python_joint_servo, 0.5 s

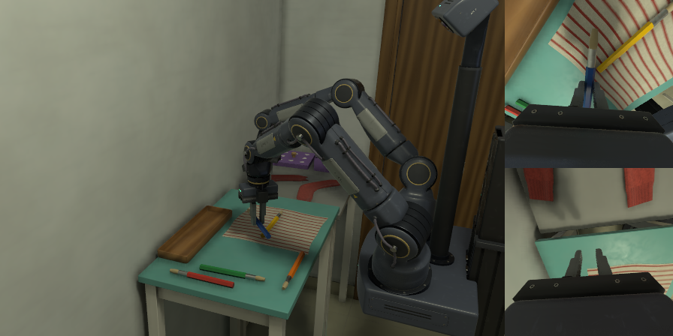R joints -4 48 -15 65 -10 66 -92, 599 -270 75, 0 0 -100, -100 0 0, 26. L joints -12 43 13 89 -32 61 -7, 494 60 75, 0 0 -100, -75 -66 0, 16. Torso joints 474. Base. Camera 21 1272 744, 35 -87 -36, -92 -38 1
right.servo_j([-0.077, 0.834, -0.257, 1.135, -0.177, 1.156, -1.602])
right.gripper.move(0.026)
left.servo_j([-0.214, 0.758, 0.226, 1.555, -0.554, 1.058, -0.129])
left.gripper.move(0.016)
torso.move(0.474)
base.move(0.000, 0.000, 0.000)

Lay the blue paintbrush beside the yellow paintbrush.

left.servo_j([-0.293, 0.972, 0.360, 1.307, -0.649, 1.174, -0.622])
left.gripper.move(0.010)
